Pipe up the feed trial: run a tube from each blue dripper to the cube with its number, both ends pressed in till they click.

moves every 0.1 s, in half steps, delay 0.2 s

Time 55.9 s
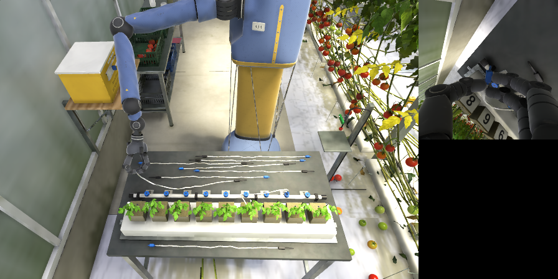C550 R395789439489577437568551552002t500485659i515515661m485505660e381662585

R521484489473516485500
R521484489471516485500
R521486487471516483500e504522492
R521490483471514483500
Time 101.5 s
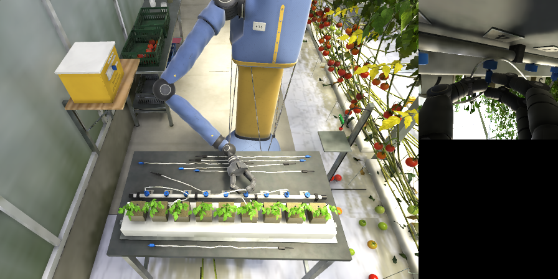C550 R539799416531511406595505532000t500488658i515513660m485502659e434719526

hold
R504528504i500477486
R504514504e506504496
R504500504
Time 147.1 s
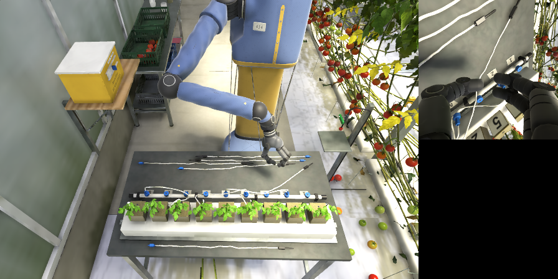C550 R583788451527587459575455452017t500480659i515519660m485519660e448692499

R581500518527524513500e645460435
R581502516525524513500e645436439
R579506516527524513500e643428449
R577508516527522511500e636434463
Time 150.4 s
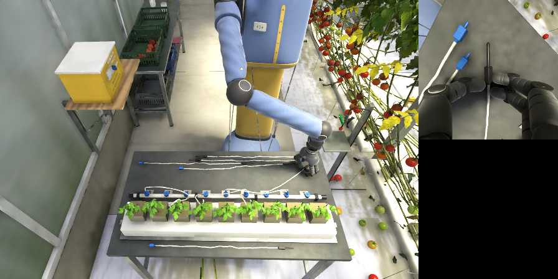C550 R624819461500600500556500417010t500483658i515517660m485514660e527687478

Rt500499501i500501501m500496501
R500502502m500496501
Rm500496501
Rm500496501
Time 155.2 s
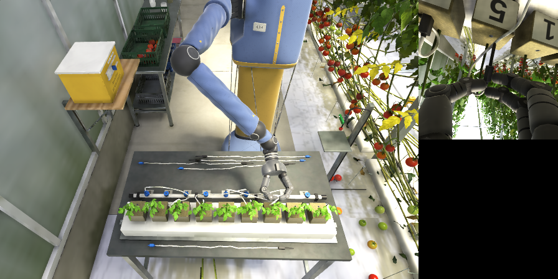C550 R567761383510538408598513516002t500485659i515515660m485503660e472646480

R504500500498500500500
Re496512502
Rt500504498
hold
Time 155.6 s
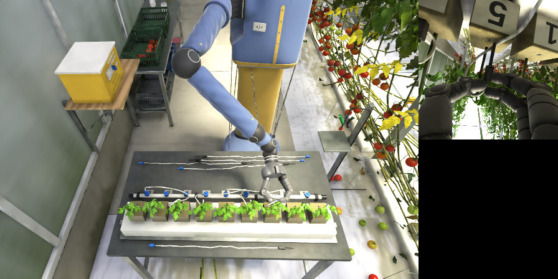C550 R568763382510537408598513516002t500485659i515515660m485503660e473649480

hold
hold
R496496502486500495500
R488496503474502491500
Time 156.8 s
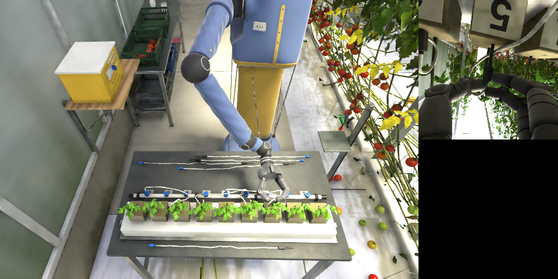C550 R565764384511518402599509512002t500485659i515515661m485504660e482653478

Ri500494497e500536504
Rt500507496m500495497
hold
Rt500505497i500496498m500497498
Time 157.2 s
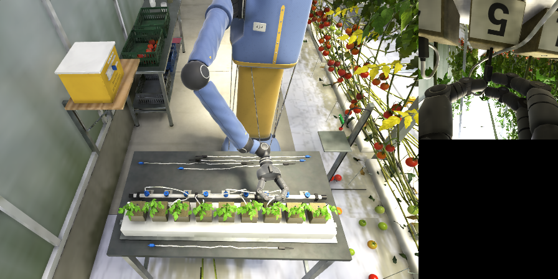C550 R564765385511513401599506512002t500485659i515514660m485503660e481662478

Rt500504498i500497499m500498499
Rt500505497i500496498m500497498
R504500506494500498500t500510494i500492496m500493496e494536508
R502502510488500497500t500517490i500486493m500487492e493570512
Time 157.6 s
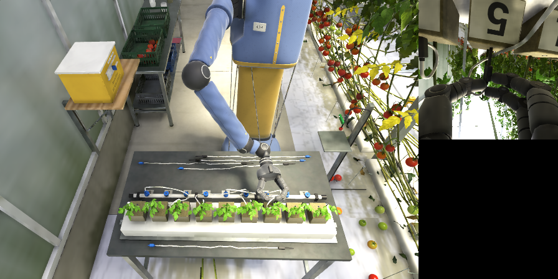C550 R565765385511512401599506512002t500485659i515515660m485504660e482663478

R499512512486500499500t500523484i500481489m500482488e503582512
R500518510486500499500t500525481i500479487m500480486e509580512
R502526508490500500500t500524482i500479488e505574514
R500536508e491574520
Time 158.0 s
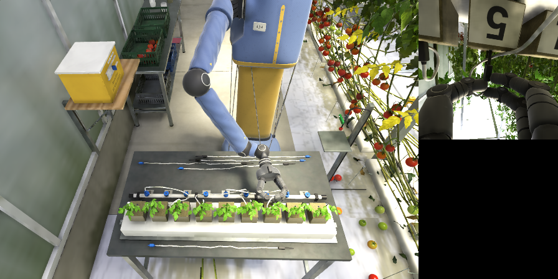C550 R565766387511505401599505511000t500488658i515512659m485501659e481673480

R498542506t500524482e483576525
R496548508e483576527
R496552508e489572525
R498546508t500523482e493560522
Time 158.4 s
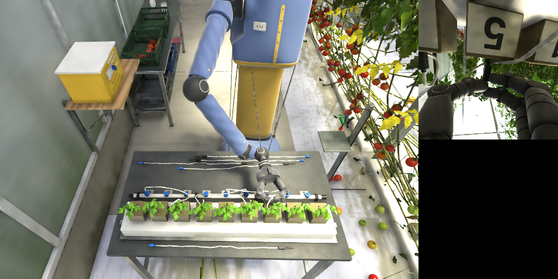C550 R565770387511502401599505511000t500490658i515510658m485500658e479685483

R496538510i500481490e493550520
Re495548520
R496526510e485544521
R496510510e475542525
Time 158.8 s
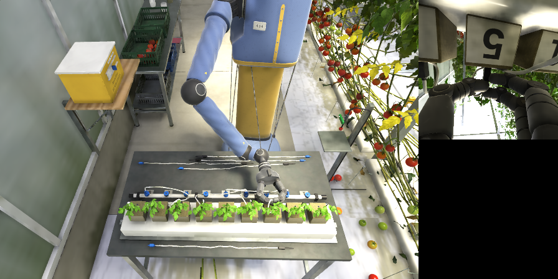C550 R565773386511502401599505511000t500491658i515510658m485499658e476693487

R496506510e485530517
R496506510
hold
hold
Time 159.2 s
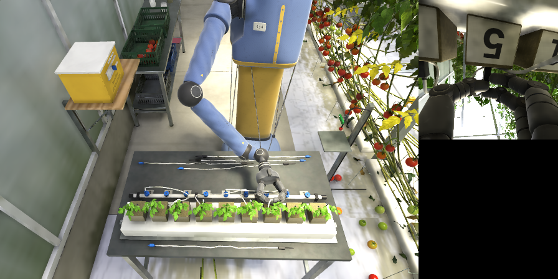C550 R565772386511503401599505511000t500491658i515510658m485499658e471697490

Rt500520484i500482490m500486489
Rt500510491i500491495m500497495
Rt500494499i500504500m500514500
Rt500486502i500511502m500522502
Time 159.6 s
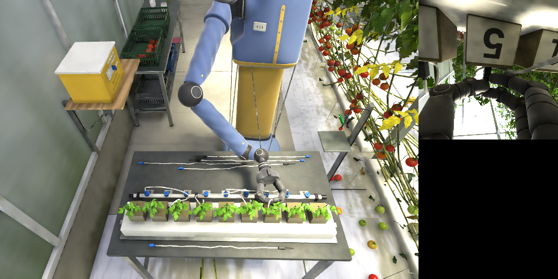C550 R565772386511502401599505511000t500491658i515510658m485499658e472698490

Rt500484503i500511502m500524503
Rt500486502i500509502m500520502
Rt500496500i500503501m500507501
Rm500499500
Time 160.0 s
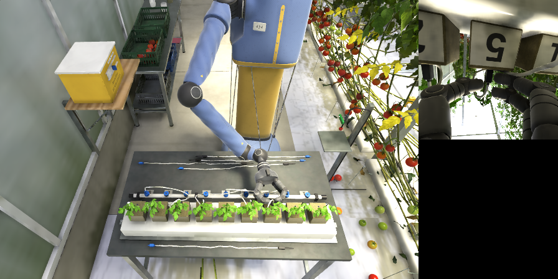C550 R564774387511502401599505511020t500478660i515521660m485520660e471698490

Rt500503499m500497500
R502496504i500499500e492514508
R500494508m500499500e485522513
R497494516e483522515
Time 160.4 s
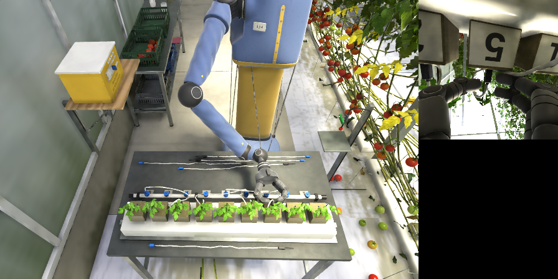C550 R564773387511502401599506511024t500476659i515522660m485522660e472698490

R497494524e479522519
R495494530e475530525
R490492536e464538534
R482496545502500502500e452546546
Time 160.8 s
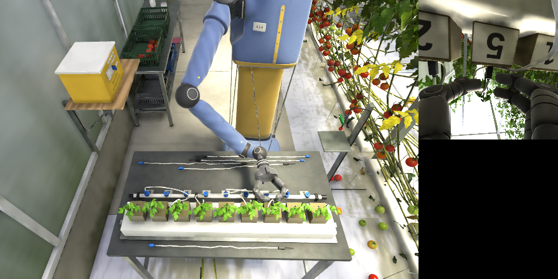C550 R564773391511502401599505511022t500477658i515522660m485522660e468702494

R471496553504500506500i500499500m500499500e440534549
R459496560509498512500t500505498i500495498m500496498
R451496562515498519500t500501500i500499500m500499500
R447498555521498523500t500506497i500494497m500495498e423446522
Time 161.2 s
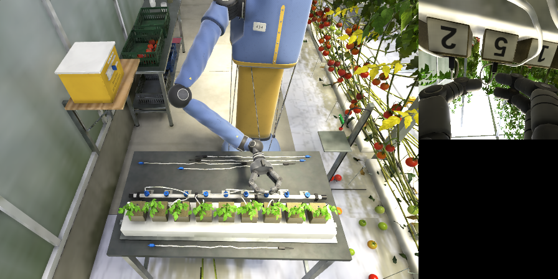C550 R558772401511506401599508511022t500477658i515522660m485521660e457710502

R447502549523496525500t500499500i500499500m500500501e421434522
R446502545525494527500t500505498i500495498m500496498e419426526
R444502543525494525500t500498502i500502501m500501501e416426534
R440504541525492525500i500502501e414428544
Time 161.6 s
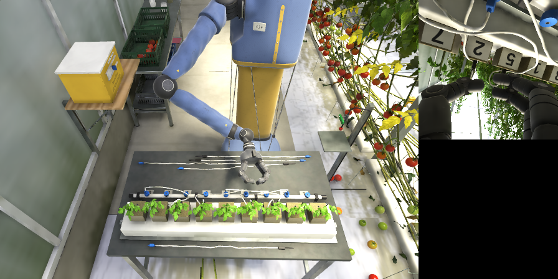C550 R546773413511523403596524516014t500481657i515517659m485518659e440700508

R440506541527490525500e417434550
R438506541527490525500i500501501e421434554
R438506539527488523500e429440555
R438506537529488523500e437446553
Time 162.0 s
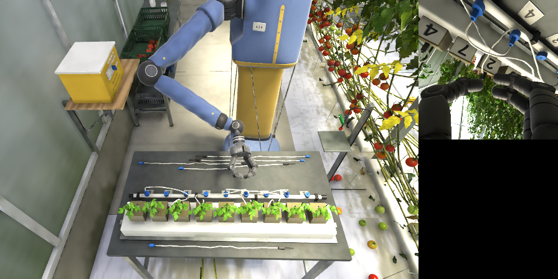C550 R532774422510542410588538527016t500480658i515519659m485519660e423685516

R436508535529488523500e446448547
R434508535529486523500e458448538
R434506535529484521500e469442528
R436508535529484521500e475444521
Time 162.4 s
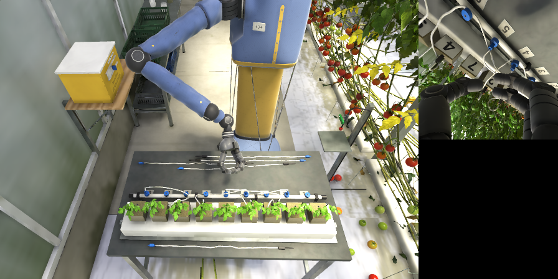C550 R518777431509560420577546544017t500480658i515519660m485519660e410673527

R434508533527486521500e479450517
R434508533527484519500e483448515
R434508533529482517500e487452515
R436506533529482517500
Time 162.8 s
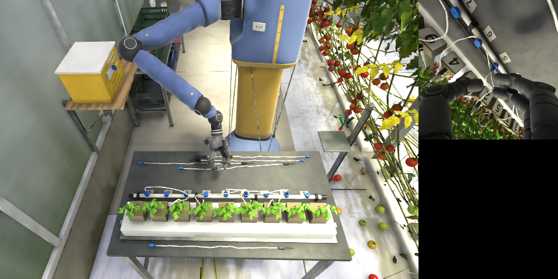C550 R504779439508575434563547561017t500479658i515519660m485519660e404662533

R436508535529482517500
R434510533529482517500
R436510531527480515500e496466504
R438510533527480513500
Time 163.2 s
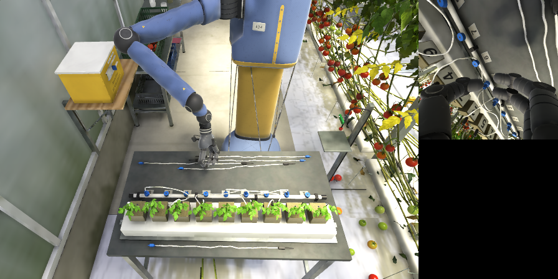C550 R489782447507587452547540579017t500479658i515519660m485519660e400653537

R436510533527480513500
R436512531527478513500
R436514533529478511500
R436516531530478509500
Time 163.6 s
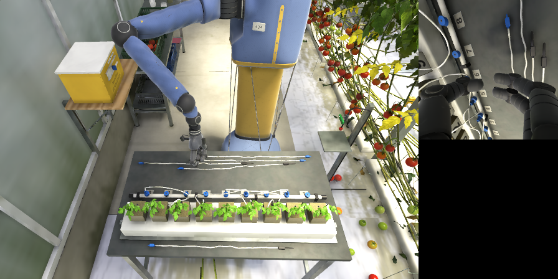C550 R475785454504595470529527592017t500479658i515519660m485519660e399647539

R436522531528478507500e500518498
R436532533524480507500
R442542529520484505500
R461548522514490505500
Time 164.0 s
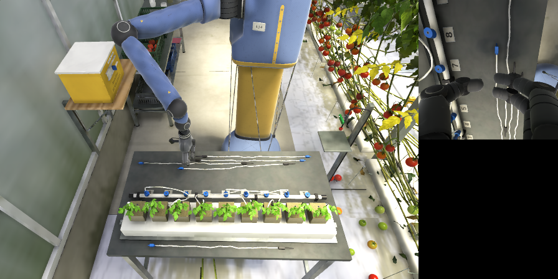C550 R461791462502600491512509599017t500479658i515519660m485519660e399647540

R481548511506494502500
R494542506502498502500e504544496
R498530504e500546504
R500514502
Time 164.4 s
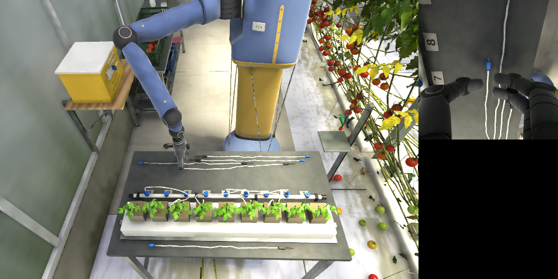C550 R453802466501600500504500600017t500479658i515519660m485519660e399652538

hold
hold
R504496502500500500500
hold
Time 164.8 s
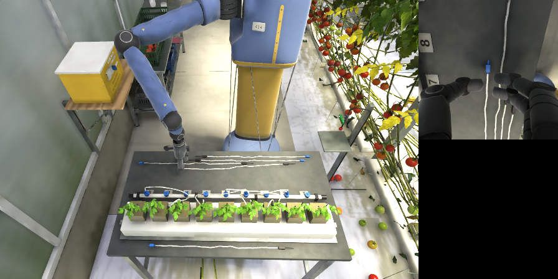C550 R453805466500600500504500600017t500479658i515519660m485519660e399657539

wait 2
R500518502
R498540500
R498544500500498500500
R498536502
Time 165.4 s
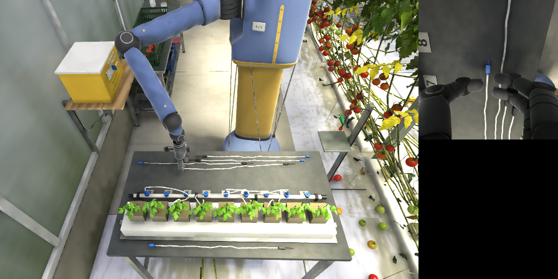C550 R453808466500600500504500600017t500479658i515519660m485519660e400658538

R500528502
R502522504
R502516502
R502512502
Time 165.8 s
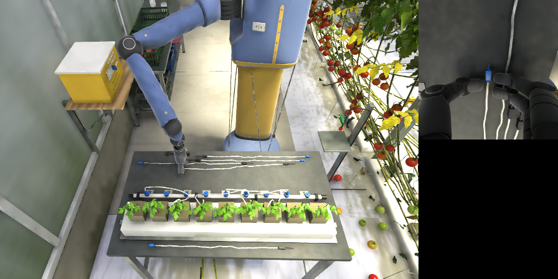C550 R452817465500600500503500600017t500479658i515519660m485519660e402663536

R502506502
hold
Rt500505500i500496500m500496500
hold
Ri500496500
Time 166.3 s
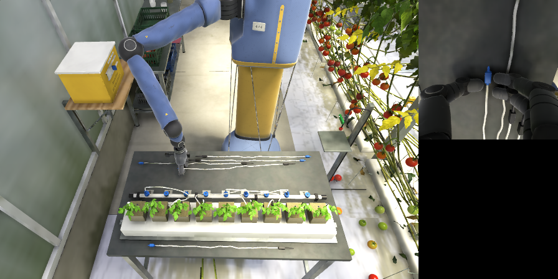C550 R452819466500600500503500600017t500480658i515519660m485519660e402665536

Rt500503501i500496501m500496501
Rt500498501i500500501m500496501
Rm500496500
Rm500495500
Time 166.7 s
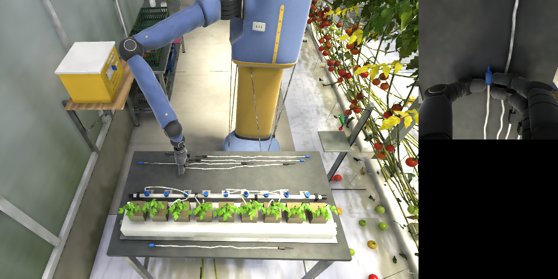C550 R452819466500600500503500600009t500484658i515516660m485515660e402665536

Rm500495500
Rt500499500m500495500
Rm500495500
Rm500495500
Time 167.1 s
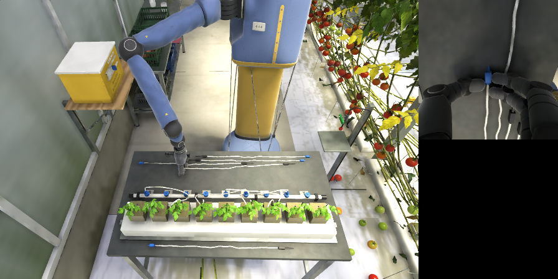C550 R452819466500600500503500600008t500483658i515515660m485511660e402665536

Rm500495500
Rm500495500
Rt500501500i500500501m500499500
Rt500504499i500498499m500499499
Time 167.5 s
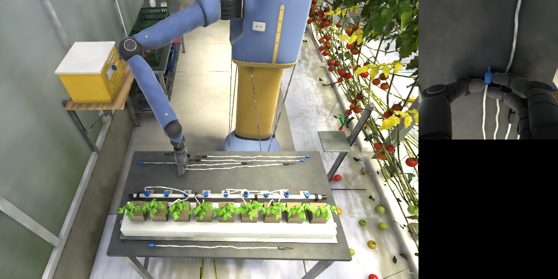C550 R452819466501600500503500600007t500482658i515515660m485508660e402665536

Rt500506498i500496499m500497498
Rt500507497i500495498m500495498
Rm500495498
Ri500495498
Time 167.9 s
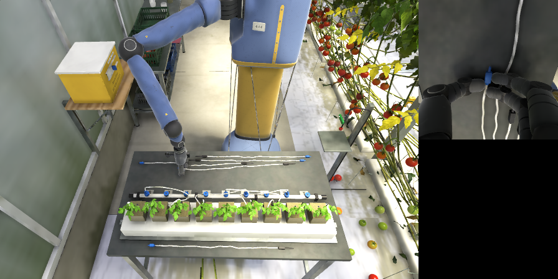C550 R452819466501600500503500600005t500483658i515515660m485507660e402665536

hold
Rt500505498
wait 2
R504486500
R504470500e498484500
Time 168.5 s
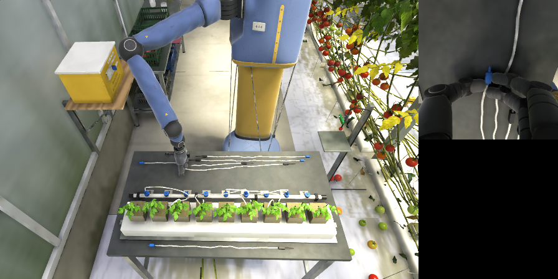C550 R452819466500600500503500600003t500485658i515515660m485506660e402665536

R506454498498502500500
R510444496494504500500t500503499i500496499m500498499
R512442497486512499500t500502499i500497499
R516444493480522499500
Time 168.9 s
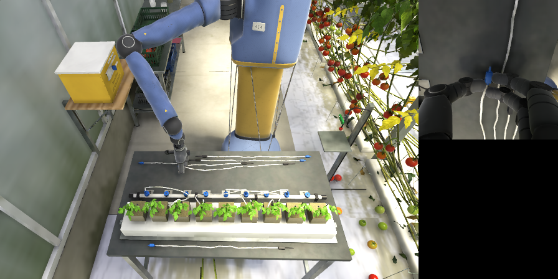C550 R453812465501600499504501600003t500485658i515515660m485506660e401662537

R518450491476526497500
R521460489474526495500
R523466487474524493500t500504498i500496498
R525468485474524493500t500503499e480502539
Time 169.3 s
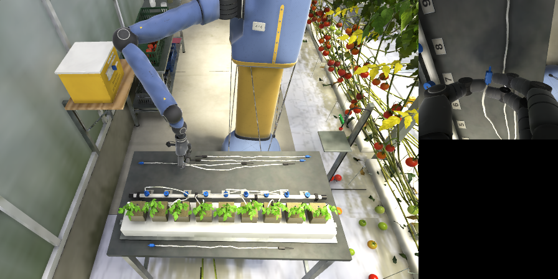C550 R456801463501599483521516596004t500484658i515515660m485506660e395658546

R527470483474526491500t500504498m500497498
R527472481474524491500t500503499m500497499
R529476481473522489500t500504498
R531480480473522487500i500495498m500496498
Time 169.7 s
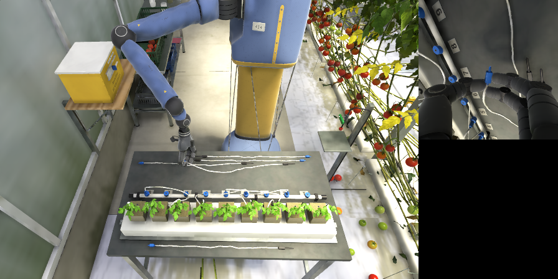C550 R462794458501594465540532586004t500484658i515515660m485506660e391659554

R529482477473522487500t500505498
R531482476473522485500t500506497i500494497
R529484475473522485500m500495497
R529486477475520483500t500506497
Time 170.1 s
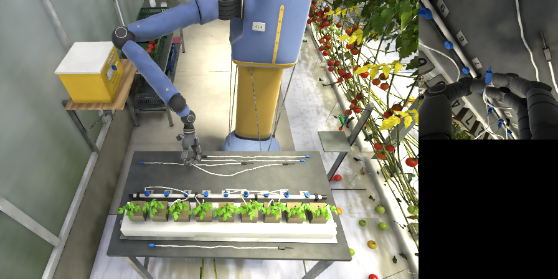C550 R468790452502584446558543570003t500484658i515515660m485506660e389663560

R529486473473518483500i500494497e499530514
R529486471473518483500e502532508
R529488471473516481500e506540506
R527490471471516479500e506540504
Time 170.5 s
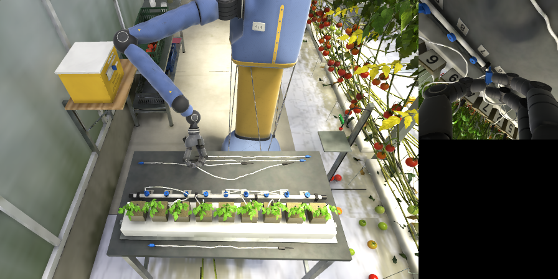C550 R474787446502573431573546551003t500485658i515515660m485505660e389669562

R524490469471516479500e510544498
R524492467473514479500
R524496465473512477500
R522496463471512477500
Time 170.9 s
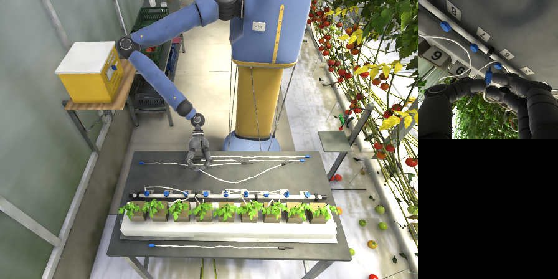C550 R479784439503558418586540532003t500485658i515515660m485505660e390677562

R520500463471512477500
R520504465471510477500
R518508465471508477500
R514514463471508477500e539566472
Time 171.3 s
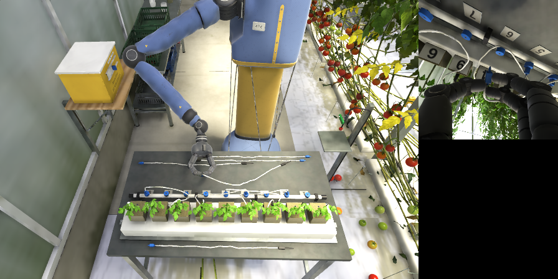C550 R484784430504541409595528516003t500485658i515515660m485505660e395689558

R512522461473508477500e546568468
R510528460475506479500e547568472
R508532468483502485500
R507530476490502494500
